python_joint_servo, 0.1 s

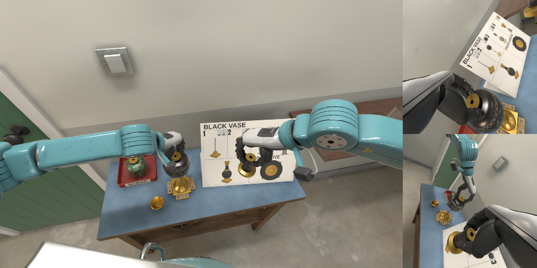R joints 74 47 -81 124 -115 57 -161, 385 -81 1084, 0 0 -100, 50 86 0, 21, tips 12 28 124, 24 64 125, 7 64 126. L joints 51 48 -74 121 27 -69 59, 426 153 990, 0 1 -100, -96 27 0, 31, tips 16 -24 124, 25 -69 125, 7 -70 126. Torso joints 441. Base. Camera 108 12 1495, 65 10 -76, 15 -99 0
right.servo_j([1.286, 0.824, -1.418, 2.171, -2.001, 1.002, -2.808])
right.gripper.move(0.021)
right.move_thumb(0.012, 0.028, 0.124)
right.move_index(0.024, 0.064, 0.125)
right.move_middle(0.007, 0.064, 0.126)
left.servo_j([0.886, 0.837, -1.288, 2.115, 0.476, -1.211, 1.033])
left.gripper.move(0.031)
left.move_thumb(0.016, -0.024, 0.124)
left.move_index(0.025, -0.069, 0.125)
left.move_middle(0.007, -0.070, 0.126)
torso.move(0.441)
base.move(0.000, 0.000, 0.000)

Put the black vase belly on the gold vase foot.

right.servo_j([1.288, 0.825, -1.416, 2.173, -1.999, 1.004, -2.808])
right.gripper.move(0.006)
right.move_thumb(0.018, 0.060, 0.110)
right.move_index(0.020, 0.043, 0.117)
right.move_middle(0.005, 0.049, 0.119)
left.servo_j([0.841, 0.818, -1.334, 2.044, 0.395, -1.134, 1.059])
left.gripper.move(0.016)
left.move_thumb(0.019, -0.059, 0.111)
left.move_index(0.022, -0.052, 0.120)
left.move_middle(0.006, -0.051, 0.118)
